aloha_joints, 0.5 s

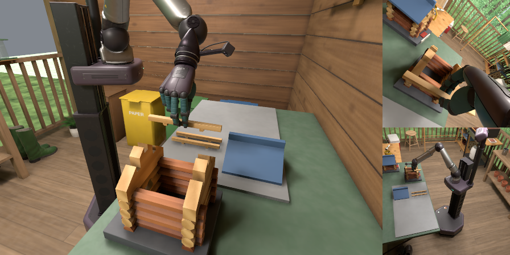R joints 62 41 14 91 117 -47 -76, 331 -498 223, 0 0 -100, -39 -92 0, 9, tips 15 34 124, 24 57 126, 6 58 125, -10 42 56, -22 41 51. Torso joints 821. Base. Camera 305 -966 438, 9 89 -45, 100 -9 2
[1.089, 0.723, 0.251, 1.587, 2.050, -0.826, -1.320, 0.09, 0.015, 0.034, 0.124, 0.024, 0.057, 0.126, 0.006, 0.058, 0.125, -0.010, 0.042, 0.056, -0.022, 0.041, 0.051, 0.821, 0.000, 0.000, 0.000]

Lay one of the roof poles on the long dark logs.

[1.266, 0.893, 0.295, 1.210, 2.131, -0.853, -1.674, 0.00, 0.017, 0.050, 0.119, 0.022, 0.048, 0.123, 0.006, 0.051, 0.122, -0.010, 0.042, 0.057, -0.021, 0.041, 0.051, 0.821, 0.000, 0.000, 0.000]
